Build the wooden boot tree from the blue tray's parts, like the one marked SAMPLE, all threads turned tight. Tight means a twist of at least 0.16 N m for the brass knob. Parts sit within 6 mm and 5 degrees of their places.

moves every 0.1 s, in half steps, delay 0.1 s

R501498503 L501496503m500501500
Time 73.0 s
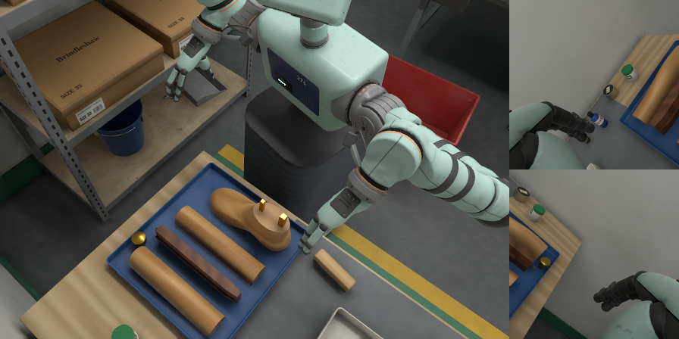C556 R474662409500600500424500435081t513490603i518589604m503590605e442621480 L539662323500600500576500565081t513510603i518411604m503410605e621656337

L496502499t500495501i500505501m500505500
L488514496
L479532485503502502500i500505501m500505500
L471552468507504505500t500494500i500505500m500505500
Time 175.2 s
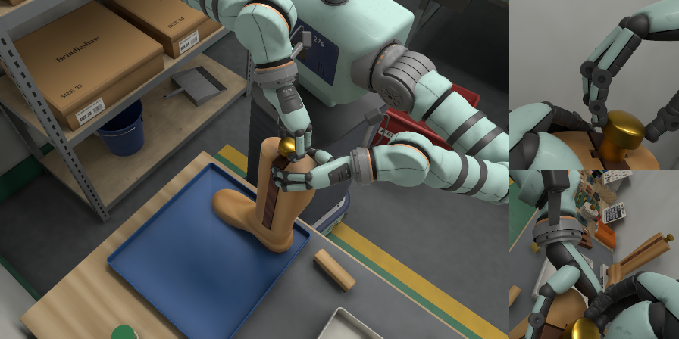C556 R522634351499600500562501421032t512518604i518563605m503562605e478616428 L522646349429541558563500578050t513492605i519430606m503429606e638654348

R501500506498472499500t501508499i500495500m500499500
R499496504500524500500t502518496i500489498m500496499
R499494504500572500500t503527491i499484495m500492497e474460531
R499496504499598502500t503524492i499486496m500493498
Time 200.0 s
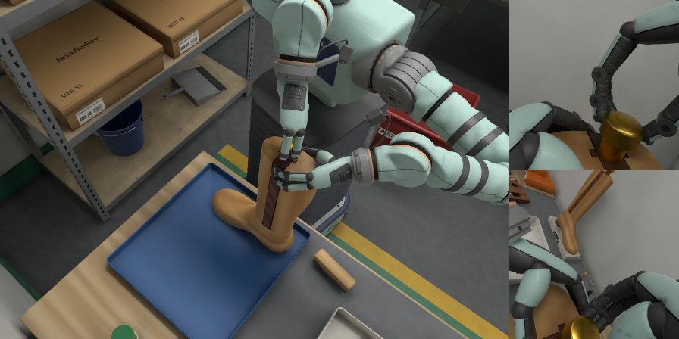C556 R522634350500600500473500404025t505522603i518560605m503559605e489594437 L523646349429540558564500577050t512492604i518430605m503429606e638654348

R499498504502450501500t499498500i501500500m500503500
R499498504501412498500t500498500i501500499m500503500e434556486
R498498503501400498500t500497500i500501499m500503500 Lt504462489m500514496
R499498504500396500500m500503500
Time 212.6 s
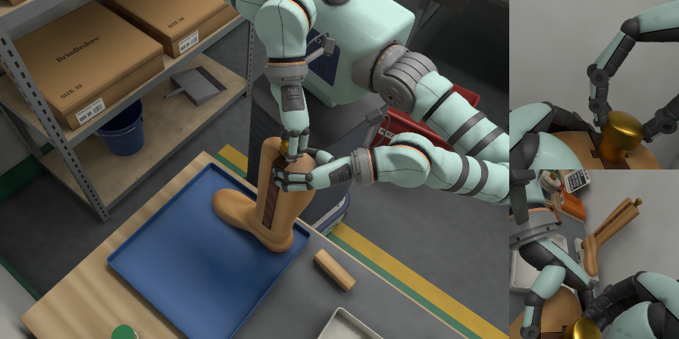C556 R522635350500600500513500401024t505522603i519558605m503558605e480600437 L522646349429540558564500577050t513492604i518430605m504429605e638654348

hold
R499496504500518500500t515529489
R499496504500534500500
R502496504500540500500
R502496504500538500500t517529489i497481494m500492498
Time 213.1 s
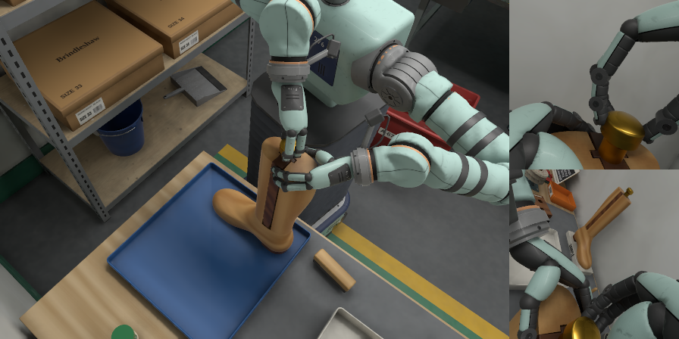C556 R522635350500600500498500400023t506522603i519558605m503558604e484596438 L522646349430540558564500577050t513492604i518430605m504429605e638654348

R502496504500524500500
hold
Rt516528488i499479492m500496498
hold
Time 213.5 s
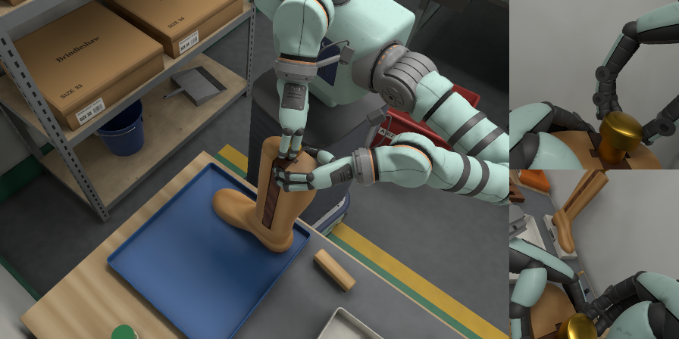C556 R522634350500600499483500401021t508523604i518559605m503555604e486594438 L523646349429540558564500577050t512492604i518430605m504430605e638654348

R499496504
Rt516527488i498478492m501498500
hold
R505496503
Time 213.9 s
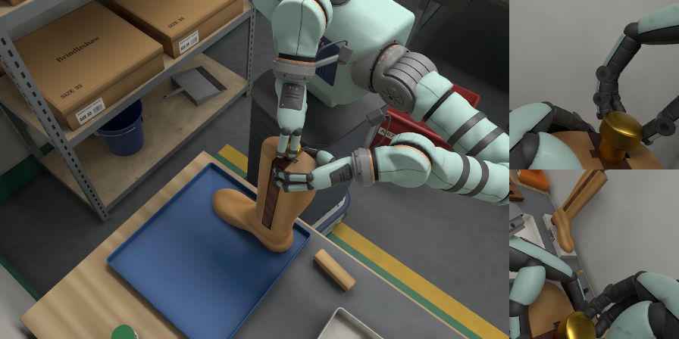C556 R521634350500600500483500401021t510524604i519560605m503554603e486594438 L523646349429541558564500577050t512492604i518430605m504430605e638654348

Rt512523491i498480494m500499500
Rt504510498i500492499
Rt498499500i501500500m500501500
Rt499498500i501501500m500502500
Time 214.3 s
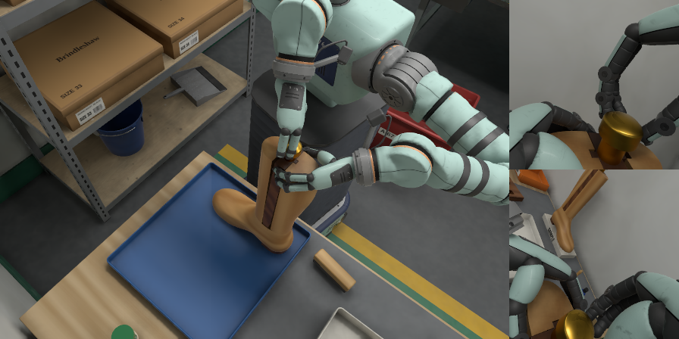C556 R521634350500600499483499401021t510523604i518560606m503553604e486594438 L523646349429541558563500577050t512492604i518430605m504430605e638654348

Rt500498500i501502500m500503500
Rt501498500i501502500m500503500
Rt501496500i500504500m500505500
R502498504t503493500i500505500m500508501
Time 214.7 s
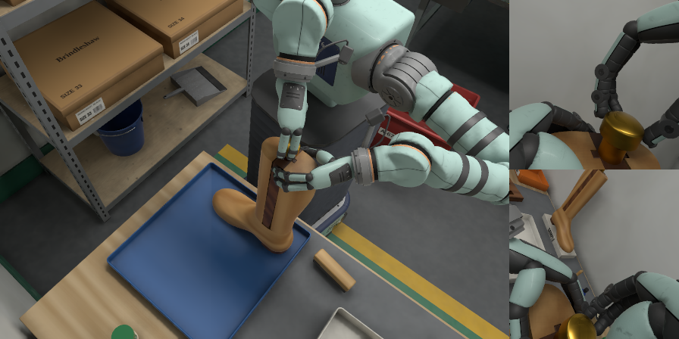C556 R521634350500600500483500401028t509519604i519563606m503557604e487594438 L523646349429541558563500578050t513492604i518430605m504430605e638654348

Rt504493500i499502500m500509501
Rt503496501i499499500m500505501
Rt501499501m500501501
Rt500501500m500499500
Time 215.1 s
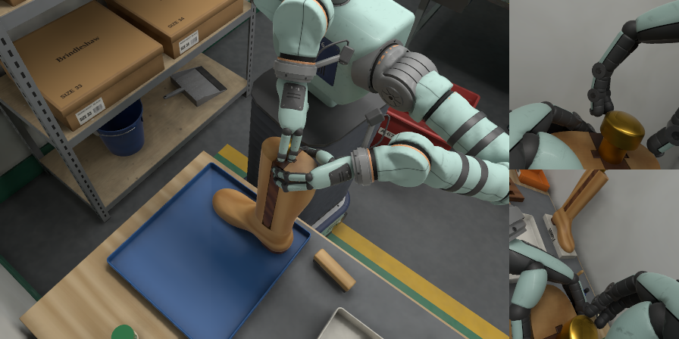C556 R521634350500600500483500401039t512513605i518564606m503565605e487594438 L522646349429541558563500578050t513492604i518430605m504430605e638654348

hold
hold
R505498503500482500500t500499500i500502500m500501500
R508498503500460500500m500502500
R505498503500434500500
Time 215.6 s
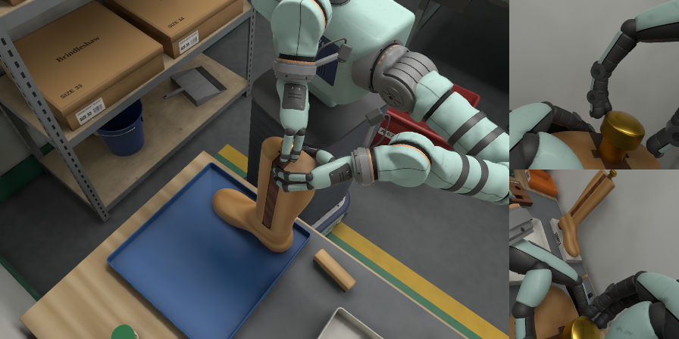C556 R523634350500600500498500400039t512514604i518565606m503565605e483597437 L523646349429540558563500578050t513492604i518430605m504430605e638654348

R499498504500414500500
R498498503500408500500
R501498503500414500500t500501500i500499500
R501498503500456500500t501505500i500496500m500499500
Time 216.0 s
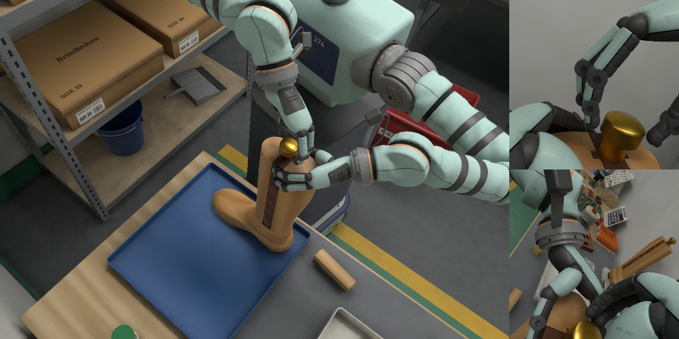C556 R522634350500600500560500420040t512513604i518566606m503566605e477612431 L522646349429541558563500578050t513492604i518430605m504430605e638654348

R502498504500502500500t500501500i500498500m500498500
R501496506500524500500
R498496506498526499500
R499498504
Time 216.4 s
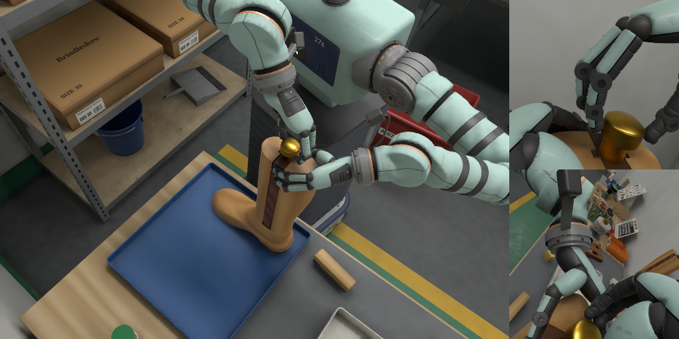C556 R523634351501600500552500415037t513515604i518564606m503564605e476610432 L523646349429540558563500578050t513492604i518430605m504430605e638654348

R501498503500504500500
hold
hold
R498496503i500499500
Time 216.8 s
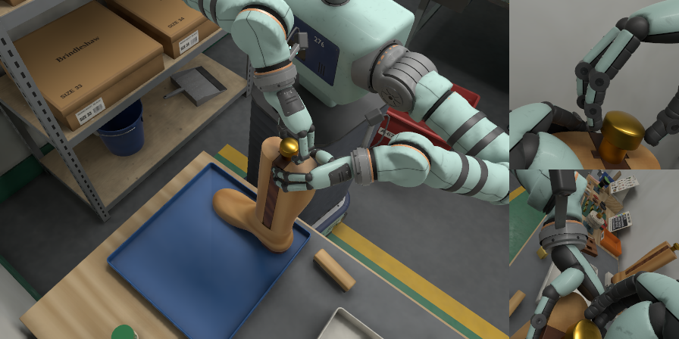C556 R523635350501600500551500414037t513515604i518564606m503564605e476610432 L522646349429540558563500578050t513492604i518430605m504430605e638654348

R494496505t500505499i500495499m500499500
Rt500502500i500497500m500498500
R499498504t500507500i500493500m500493500
Rt500510500i500501500m500488500
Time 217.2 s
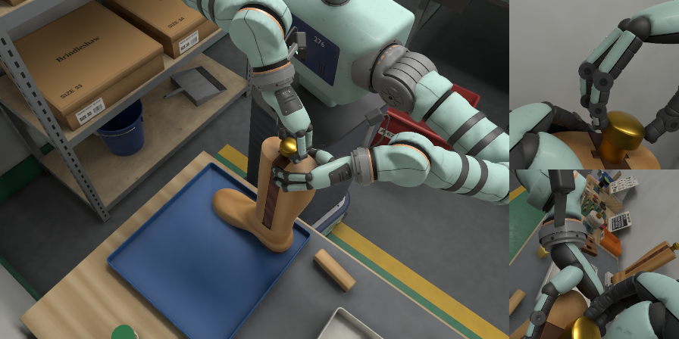C556 R522635351501600500551500414031t513518604i518561606m503562605e476610432 L522646349429541558563500578050t513492604i518430605m504430605e638654348

Rt501508499i500494499m500499500
Rt502517495i499487496m501498498
R501498503499504502500t502518494i499486496
R501498503499518502500t502520494i499483496m500492498e507482505 Lt503460489
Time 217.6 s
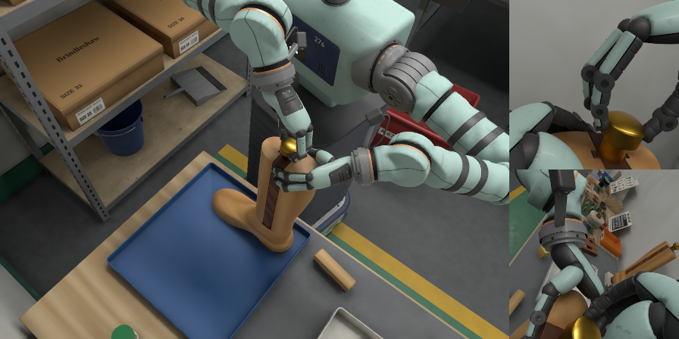C556 R522635350500600500550500413026t513521604i518560605m504560605e476610433 L522646349429540558563500578050t513492604i518430605m504430605e638654348

R502496504500532500500
R501496506500538500500t503521493i499483495
R502498504500538500500t506525491i499482494m501492497
R501498503500538500500t508527490i499481494m501491497
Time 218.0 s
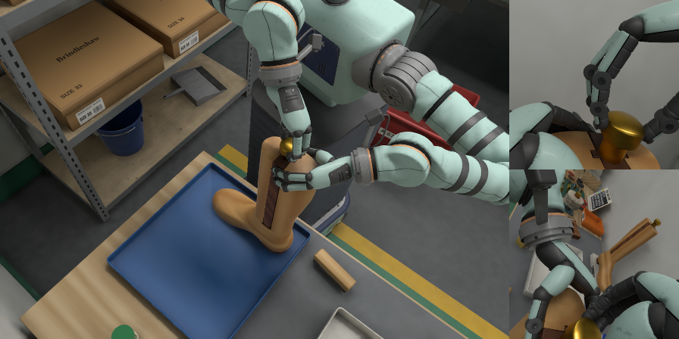C556 R522635351500600500525500403025t508521604i518558605m503559605e478603435 L522646349429540558563500577050t513492604i518430605m504429605e638653348

R499496502500536500500t509529489i498481493
R499496504500524500500t511529489
Rt513529489m500490496
R498496503
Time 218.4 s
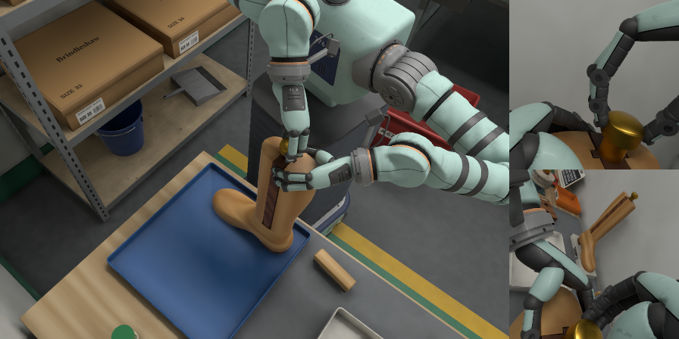C556 R523635351500600500508500400024t505521604i518557605m504559605e481599436 L522646349429540558564500577050t513492604i518430605m504429605e638653348

hold
R498496503499504502500t515529489i499482494
R499496504499518502500
R499496504500532500500t517530489
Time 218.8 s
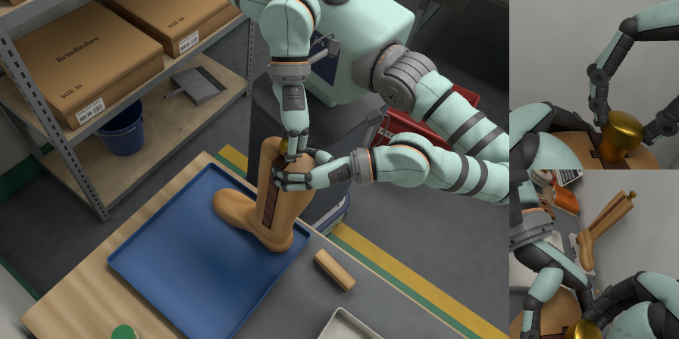C556 R522635351500600500503500400024t506521604i520557605m504559605e482598437 L522646349430540558564500577050t513492604i518430605m504429605e638653348

R502496504500536500500e537474503
R501496503500532500500
R501496503500520500500t518529488i496481493
hold
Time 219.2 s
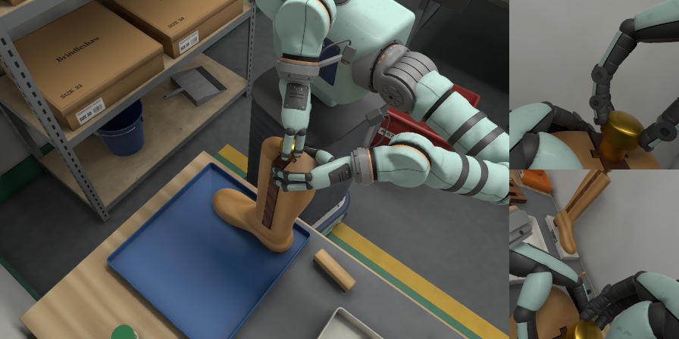C556 R523634351501600500482500402022t515523604i520555605m503560605e488594438 L522646349430540558564500577050t513492604i518430605m504429606e638653348

Rt508527489i497483494m500488496
Rt493516493i499484494m500489497
Rt492504500i500486495m500491498
Rt493504500i500485495m501491498 Lt502461489i499523495
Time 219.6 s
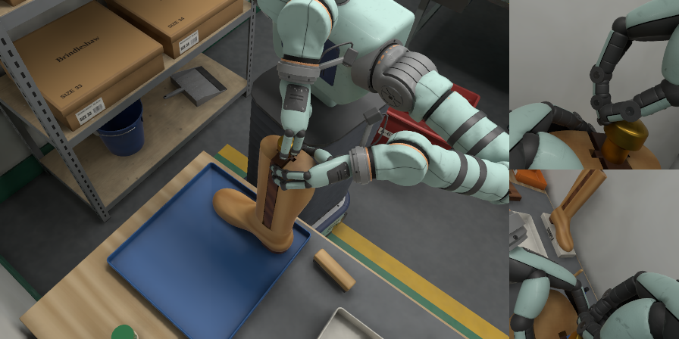C556 R523635350501600500481500402000t523545596i517549604m503554604e488594438 L522646350429541558564500577050t514493605i518431606m504430605e638653348

Ri499485494m501491497
Rt492503500i498486495m501491498
Rt491500501i499489496m500492498
Rt494497502i500491497m500494498 Lt502462490i498522495m499513497
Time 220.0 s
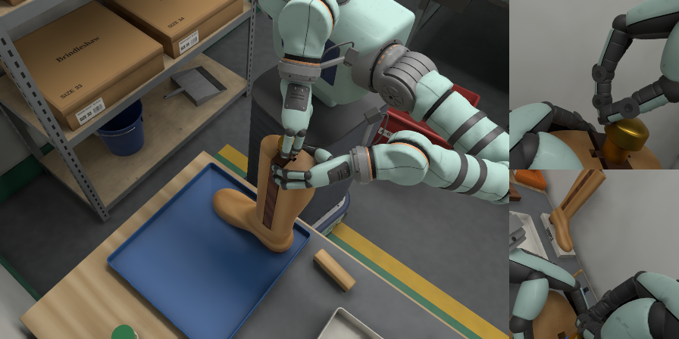C556 R523634350500600500481500402000t523545598i517548605m504553605e488594438 L522646350429541558563500577050t514493605i519431606m504430605e638653348

R501500503t492487504i500500499m500501499
R502500501t490472506i500514501m500511500
Rt490466507i500520501m500517501 Lt502463491i498521496
R499500504t489462506i500519501m500515501 Lm500512498
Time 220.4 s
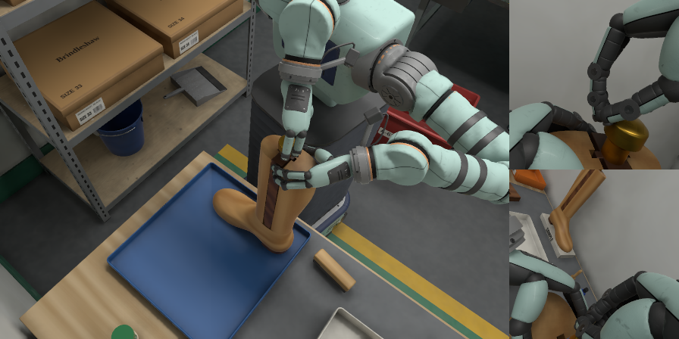C556 R523634349501600500480500402011t522538599i518559606m503562605e489594437 L522646350429541558563500577050t514493605i519431605m504430605e638653348

Rt487460504i500511500 Lm500512497
R498502506t486462500 Lt502462489i499522495
Rt493485498 Lt502461489m500513497
Rt501503500 Lt502460489i499524495
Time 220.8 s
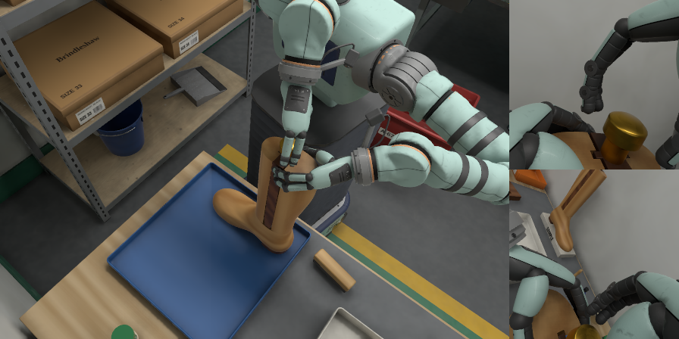C556 R523635349500600500481500402061t509497603i518570606m503570606e489594437 L523646349429540558563500578050t513492605i518430605m503430605e638654348

Rt503510502 Lm500514497
Rt503509502
Li500524495
Rt501503500 Lm501514497
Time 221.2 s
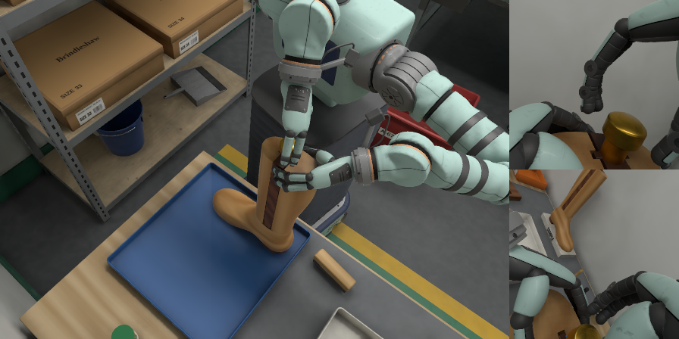C556 R523635349500600500481500402051t512507605i518570606m503570606e489594437 L523646349429540558563500578050t513492605i518430605m503430605e638653348

hold
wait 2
R499486504t500498500i500502500m500502500
R499472504i500503500m500503500
R501452506497502501500
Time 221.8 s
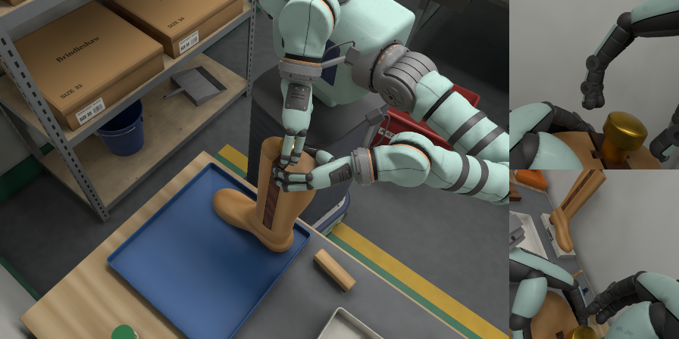C556 R523632349500600500481500402052t512507605i518572606m503572606e489594437 L523646349429540558563500578050t513492605i518430605m503430605e638653348

R501436506496504499500
R500434507494506498500
R498442506494508498500t500502500i500499500m500498500
R498458506t501503500
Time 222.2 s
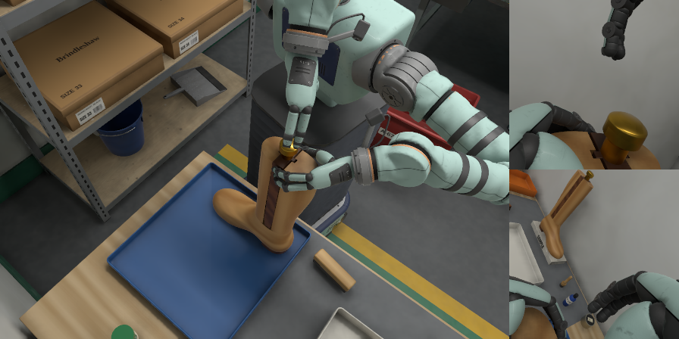C556 R523619350501600496476496403054t512506605i518573606m503573606e492590439 L523646349429540558563500578050t513492605i518430605m503430605e638653348

R498474506497502501500t501513499i500493500m500495499
R499486504t500501500i500500499m500499500
Ri500500499
Rt500494500i500502500m500501500
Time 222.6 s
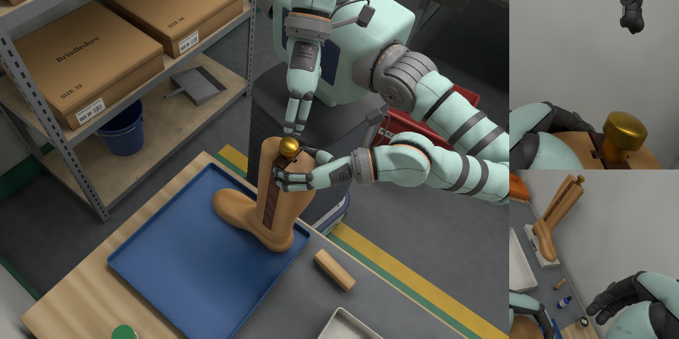C556 R523616350501600495476495403047t513511605i518570605m503570606e493589440 L523646349429540558563500578050t513492605i518430605m503430605e638653348

hold
Lt501469493i499518497m500511498
Lt500489500i500506500m500504500
Lt500501500i500499500m500499500
Lt500501500i500499500m500499500
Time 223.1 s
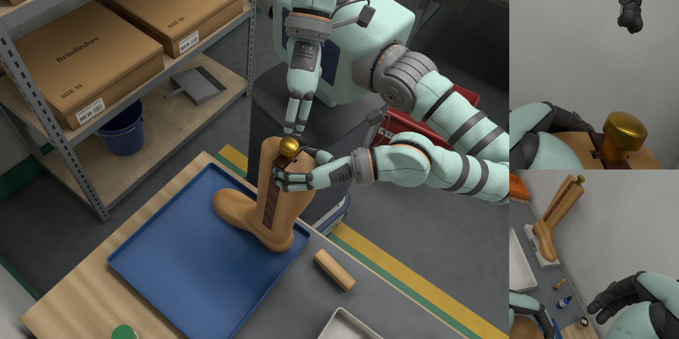C556 R523616350501600495476495403050t513508605i518571605m503570605e493589440 L523646349429540558563500578053t513494605i518430605m503429606e638653348

Lt500501500i500498500m500498500
Lt500501500i500498500m500498500
Lt500505499i500494500m500495500
Lt500506500i500493500m500493500
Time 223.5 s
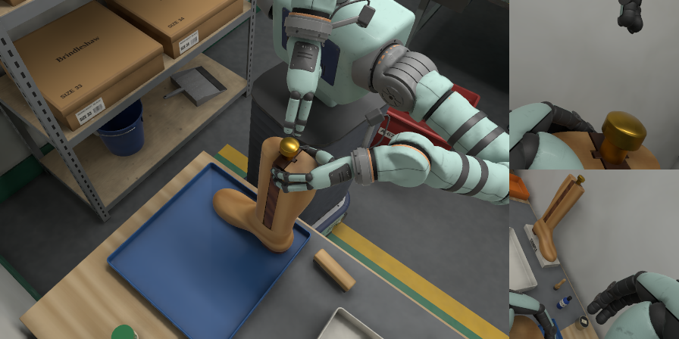C556 R523616350501600495476495403050t513508605i518571605m503570605e493589440 L523646349429540558563500578058t513497605i518426605m503426606e638653348

Lt500504500i500495500m500495500
Lt500501500i500499500m500499500
L501496503t500501500i500499500m500499500
L507492497t500501500
L517486490
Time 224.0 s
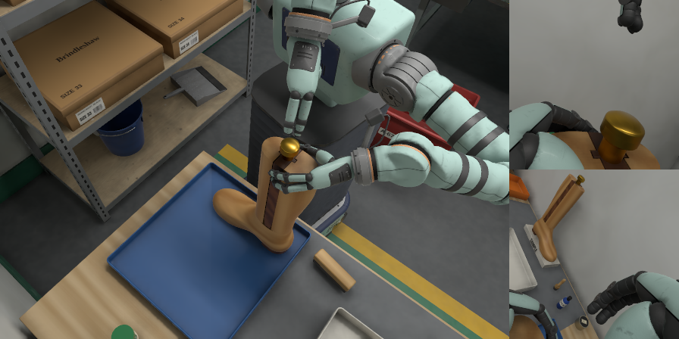C556 R523616350501600495476495403050t513508605i518571605m503570605e493589440 L523646349429540558563500578067t513500604i518422605m503422606e638653348

L533476477
L551468465500498500500t500497500i500502500m500502500
L562464456501492503500t500493501i500504501
L567464452501486506500t500498500i500502500
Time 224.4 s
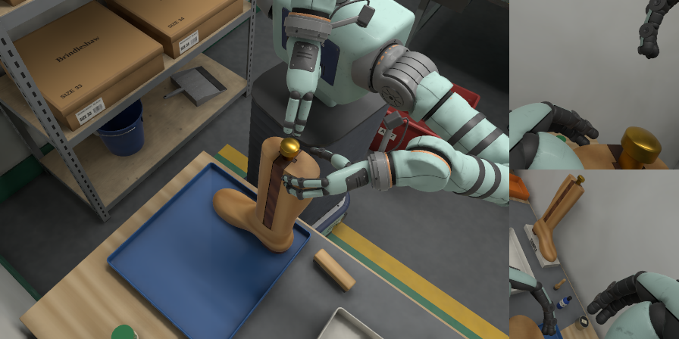C556 R523616350501600495476495403050t513508605i518571605m503570605e493589440 L531641342428540557562500579066t513500605i518422605m503422606e642660352

L563470458500486507500t500493500i500504500m500502499
L552476468499490504500t500485500i499509500m500505499
L533482477499494502500t500502500i500499500m500499500
L519488486m500498500
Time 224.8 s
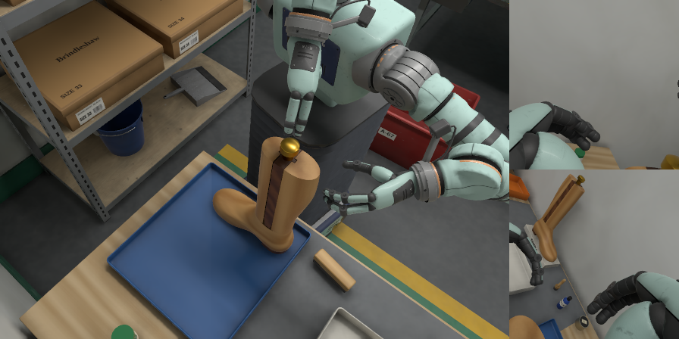C556 R523616350501600495476495403050t513508605i518571605m503570605e493589440 L544635333422537550555502584050t513490605i518429606m503425605e645664356

L509492497
hold
hold
hold
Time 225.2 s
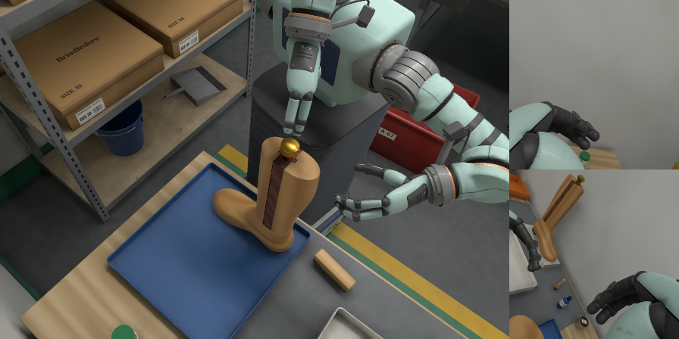C556 R523616350501600495476495403050t513508605i518571605m503570605e493589440 L546634331422537550554502584063t513498605i518424606m503423605e645664356

hold
hold
hold
hold
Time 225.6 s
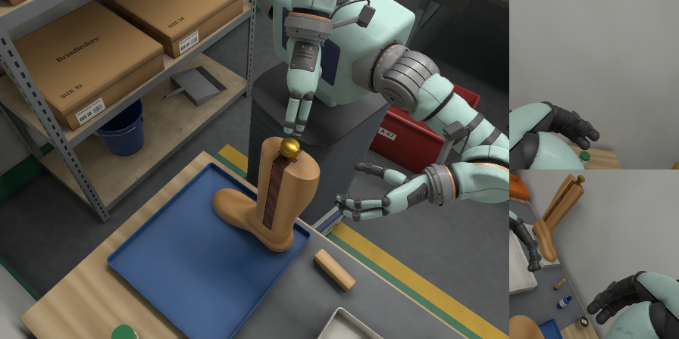C556 R523616350501600495476495403050t513508605i518571605m503570605e493589440 L546634331422537550554502584063t513499605i518424606m503423605e645664356

hold
hold
